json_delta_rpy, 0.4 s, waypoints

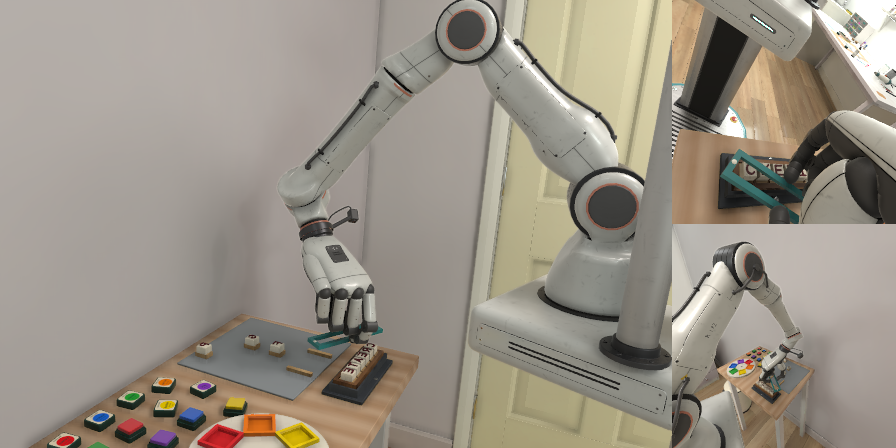R 408 237 859, 0 0 -100, -98 19 0, 17, tips 25 40 154, 25 94 156, 9 62 96, -14 59 85, -30 57 77. Base. Camera -256 968 1326, 67 -70 -24, -71 -70 6

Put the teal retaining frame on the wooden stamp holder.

{"arm": {"position": {"x": -35.3, "y": 7.3, "z": 0.0}, "rotation": {"roll": 0.2, "pitch": 0.3, "yaw": 16.4}, "grip": 0.01, "thumb": {"thumb_x": -0.5, "thumb_y": 2.5, "thumb_z": -0.8}, "index": {"index_x": 0.5, "index_y": -3.2, "index_z": -1.1}, "middle": {"middle_x": 0.0, "middle_y": 0.5, "middle_z": -0.2}, "ring": {"ring_x": 0.0, "ring_y": 0.0, "ring_z": -0.6}, "little": {"little_x": 0.3, "little_y": -0.3, "little_z": -0.8}}, "base": {"forward": 0.2, "left": -0.4, "turn_left": 0.0}}
